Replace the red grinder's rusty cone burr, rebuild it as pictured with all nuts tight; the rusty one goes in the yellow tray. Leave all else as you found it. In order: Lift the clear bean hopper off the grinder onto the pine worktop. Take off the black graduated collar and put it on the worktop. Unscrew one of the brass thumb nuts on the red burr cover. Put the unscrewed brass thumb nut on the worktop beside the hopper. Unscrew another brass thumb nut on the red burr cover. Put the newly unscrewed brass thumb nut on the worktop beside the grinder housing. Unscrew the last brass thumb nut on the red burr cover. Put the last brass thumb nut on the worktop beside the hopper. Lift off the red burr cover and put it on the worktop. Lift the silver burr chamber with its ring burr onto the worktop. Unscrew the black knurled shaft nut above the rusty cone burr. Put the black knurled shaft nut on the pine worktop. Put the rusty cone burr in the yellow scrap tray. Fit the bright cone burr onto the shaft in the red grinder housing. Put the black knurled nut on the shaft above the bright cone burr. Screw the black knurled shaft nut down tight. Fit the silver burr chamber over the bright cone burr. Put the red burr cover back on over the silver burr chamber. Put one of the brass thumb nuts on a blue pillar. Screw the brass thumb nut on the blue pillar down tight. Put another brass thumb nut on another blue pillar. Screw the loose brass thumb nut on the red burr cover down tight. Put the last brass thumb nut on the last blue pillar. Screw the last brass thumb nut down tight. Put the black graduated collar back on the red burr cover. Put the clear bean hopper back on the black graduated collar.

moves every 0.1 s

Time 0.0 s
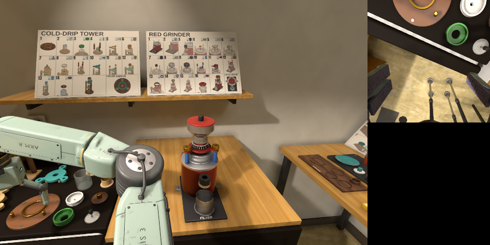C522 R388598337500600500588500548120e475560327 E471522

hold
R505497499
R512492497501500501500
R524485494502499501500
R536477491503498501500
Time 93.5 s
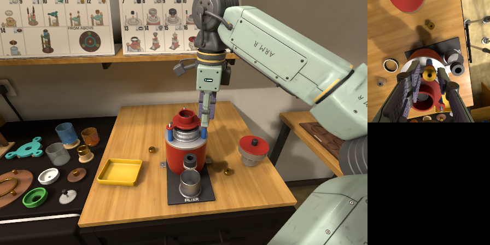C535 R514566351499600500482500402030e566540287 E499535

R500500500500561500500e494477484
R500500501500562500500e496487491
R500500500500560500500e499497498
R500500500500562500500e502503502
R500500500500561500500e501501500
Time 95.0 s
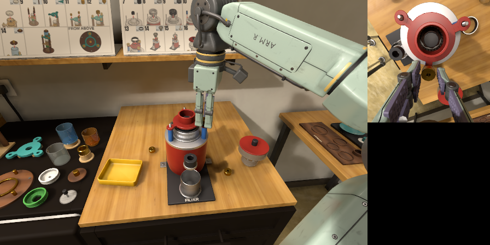C535 R514566351500600500534500594029e564532282 E499535

R500500500500510500500
hold
hold
hold
hold
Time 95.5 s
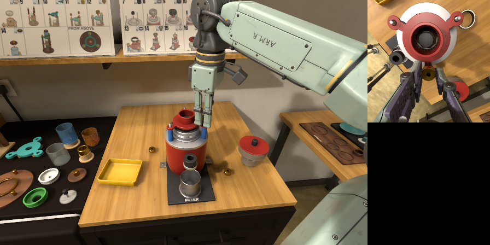C535 R513566351500600500547500588023e564531281 E499535

R500501500500475500500
R500501500500450500500
R500501500500439500500
R500501500500439500500e506528519
R501501500500437500500e503519513
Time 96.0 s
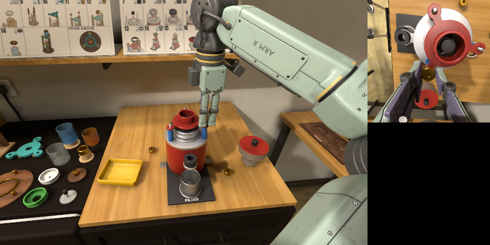C535 R513566351500600501470500595023e567541288 E499535

R501501500500438500500e501508506
R501501500500439500500e500501501
R501501500500438500500e500498499
R501501500500438500500e500498498
R501501501500440500500e500501501
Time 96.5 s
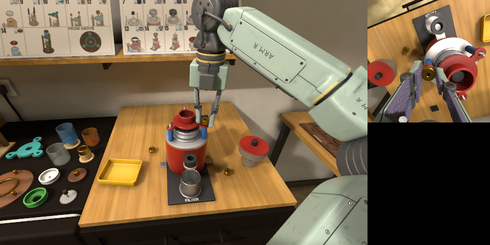C535 R513566351500600500401500513023e567543289 E499535

R501501501500440500500e500500500
R501501501500439500500e500502501
R501501501500439500500e500503502
R501501501500440500500e500499499
R501501501500439500500e500498499
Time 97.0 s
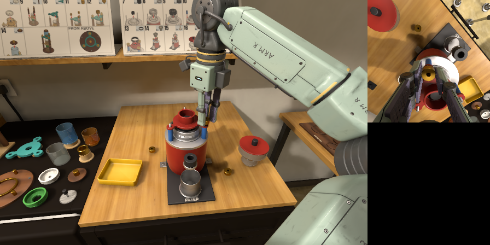C535 R513565351500600500444500417023e567543289 E499535

R501501501500442500500e500500500
R501501501500457500500
R500501501500481500510e500498498
R500501501500514500507
R500500500500544500500
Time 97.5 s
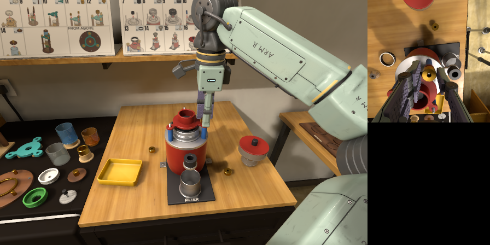C535 R513566351500600499499499400028e566541288 E499535

R500499500500558500500
R500499500500561500500e496483487
R500500500500562500500e498492493
R500500500501562500500e499496496
R500500500500562500500e500498498
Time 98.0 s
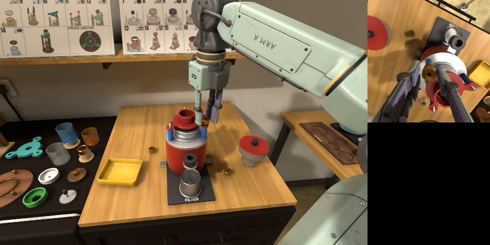C535 R513565351500600500413500451030e565534282 E499535

R500500500500562500500e501503502
R500500500500562500500e501502502
R500500500500562500500e500498499
R500500500500562500500e500498499
R500500500500561500500e500500500
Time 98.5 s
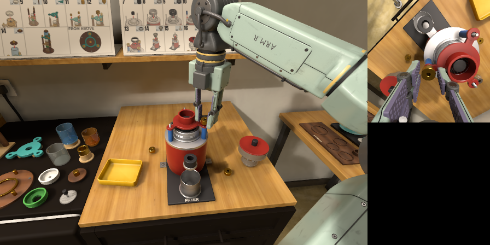C535 R513566351500600500425500566030e565534283 E499535

R500500500500562500500e500502501
R500500500500561500500e499500500
R500500500500560500500e500500501
R500500500500558500484e498493496
R500500500500542500500
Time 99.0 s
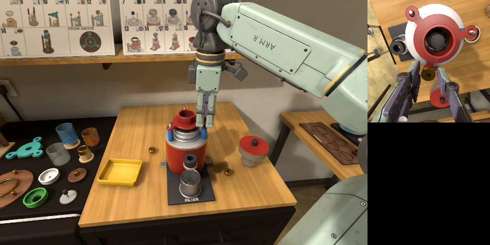C535 R513566351500600500526500597030e565533282 E499535

R500500500500520500500
R500500500500485500500
R500500500500455500500
R500500500500441500500
R500500500500438500500e506529520
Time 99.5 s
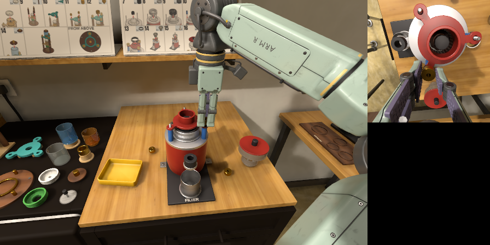C535 R513566351500600500492500600023e566537285 E499535

R500500500500438500500e504522515
R501500500500438500500e502512508
R501500500500440500500e500501501
R501500500500439500500e499497499
R500500500500438500500e500501501
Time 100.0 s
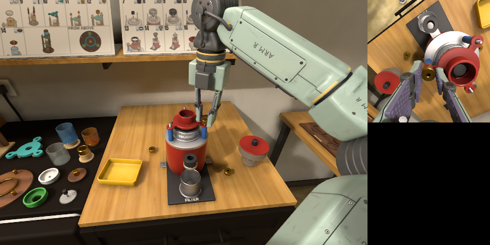C535 R513566351500600500406500535023e567542289 E499535

R500500500500439500500e500501501
R500500500500438500500e500500500
R501500500500439500500e500500501
R501500500500439500500e500499500
R500500501500439500500e499497498
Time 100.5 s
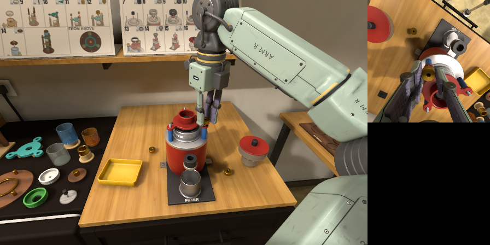C535 R513566351499600500428499431023e567543289 E499535

R500499501500439500500e499499500
R500499501501442500500e500499499
R500500501501457500500
R500500501500476500500
R500498501500490500500
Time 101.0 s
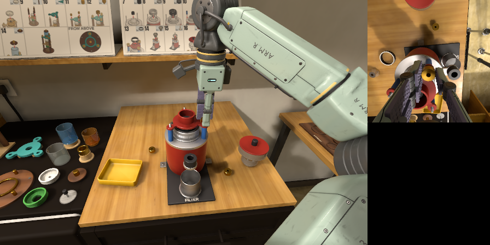C535 R513565351500600500501500400023e567544290 E499535

R500496501
R500496500
hold
hold
hold
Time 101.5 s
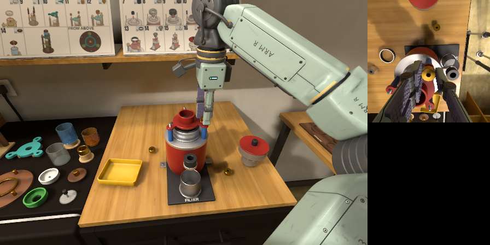C535 R513564351500600500506500400023e567543290 E499535

R500491501
R502484502500498500500
R510488509500493500500e495492500
R519497517500487500500e497496500
R529509526500478500500e500505505
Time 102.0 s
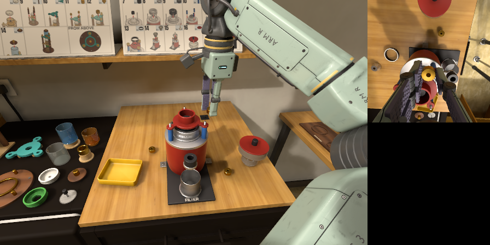C535 R519560356499600500520500402023e565541290 E499535

R535519532500470499500e503513507
R533532530501466499500e506513503
R527543525501465500500e509517500
R519550518501467500500e510517497
R513555512501469500500e512522496
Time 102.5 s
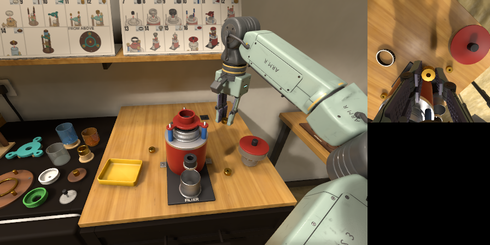C535 R533581369500600499572500431023e568548292 E499535

R507558506501472500500e513525496
R503557503501474500500e511519495
R501554501500477500500e509517495
R500548499500481500500
R500535500500488500500
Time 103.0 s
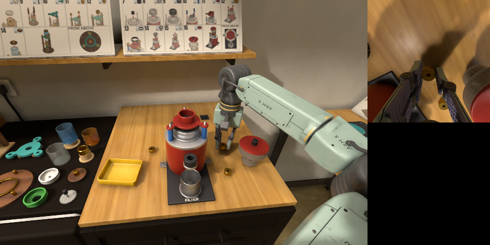C535 R535609370500600499594500466023e573560290 E499535

R500521500
R500508500
R500502499501500500511
hold
R500500500500500500500
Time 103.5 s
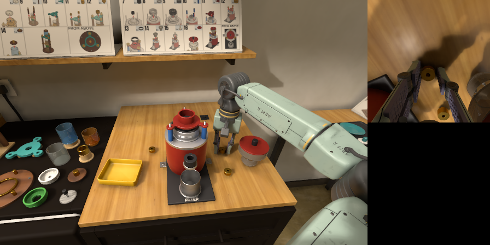C535 R535612370500600500595500468029e574563289 E499535

hold
hold
hold
R500491500
R500479500500500500530
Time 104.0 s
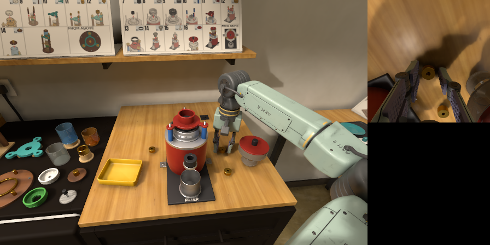C535 R535610370500600500595500468034e574562290 E499535

R500464500500497500500
R500453500500494500500
R500447500500493500500
R499445500500492500500
R496444498500492500500
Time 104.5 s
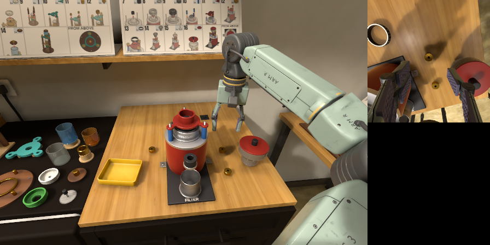C535 R535587370500600500597500478064e570551291 E499535

R490447496499491500500
R481450492499490499500
R471456489500489499500
R462467485500489500500
R456478482500490500500
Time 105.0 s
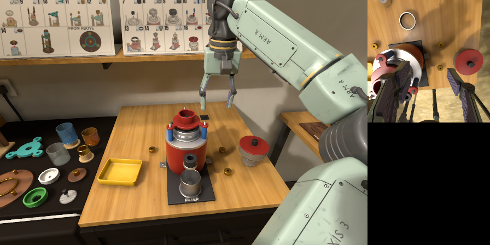C535 R520561364500600500600500498064e562540294 E499535

R452488481500490500500
R453495481500492500500e489491506
R463499485499494501500e491493505
R475500490499496501500
R488501496
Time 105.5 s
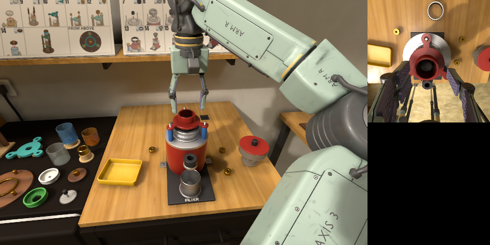C535 R501559357500600500600500510064e557535296 E499535

R496501499500499500500
hold
hold
R500507500500500501494
R500514500
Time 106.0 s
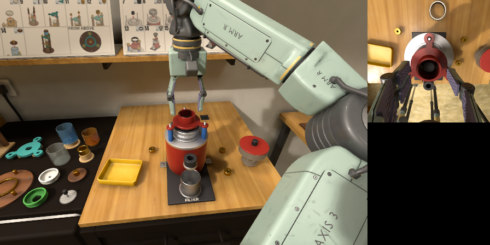C535 R501561357500600500599500510062e557536297 E499535

R501517500
R501516500
R500510500
hold
hold
R500500500500500500483
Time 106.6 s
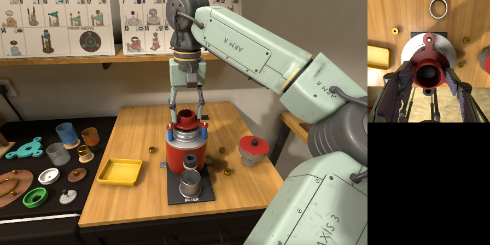C535 R501566357500600500599500510058e559539296 E499535

hold
hold
hold
hold
hold
